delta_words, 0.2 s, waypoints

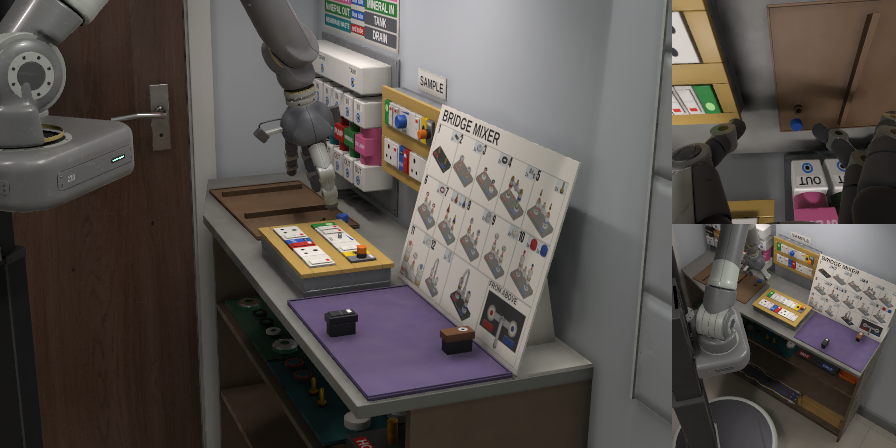R -29 547 1969, 20 98 9, -26 -4 96, 91, tips 0 -65 176, 30 123 159, 0 50 178, -30 125 157. Base. Camera 633, 0 30 95, 100 0 0

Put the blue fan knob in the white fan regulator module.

R right 27 down 19 away 33 tipaway 1 ccw 10 tipright 2 close 20t500510500i500501499m500488500r500500500 B500500500
